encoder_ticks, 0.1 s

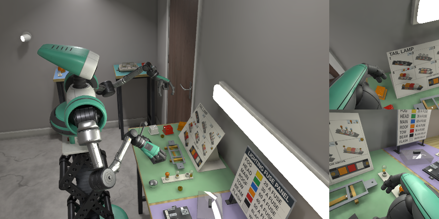R joints 5 42 -44 133 -14 -87 119, 397 -145 105, 44 32 -84, 60 -80 1, 61, tips 15 9 124, 24 84 125, 7 85 125, -10 40 66, -21 40 59. L joints 44 44 -19 101 61 -80 38, 552 219 316, 1 -46 -89, -100 -4 0, 69, tips 15 -5 124, 24 -89 126, 6 -89 126, -10 -40 66, -21 -39 60. Torso joints 375. Base. Camera 9 -1458 1124, 27 84 -46, 96 -29 2
2107,2525,1546,3556,1889,1054,3402,61,15,9,124,24,84,125,7,85,125,-10,40,66,-21,40,59,2547,2549,1834,3201,2740,1134,2484,69,15,-5,124,24,-89,126,6,-89,126,-10,-40,66,-21,-39,60,375,0,0,2048

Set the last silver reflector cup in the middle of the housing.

2016,2610,1595,3597,1883,1054,3488,61,15,9,124,24,84,125,7,85,125,-10,40,66,-21,40,59,2546,2549,1834,3201,2739,1135,2484,69,15,-5,124,24,-89,125,7,-89,125,-10,-40,66,-21,-39,60,376,0,0,2048
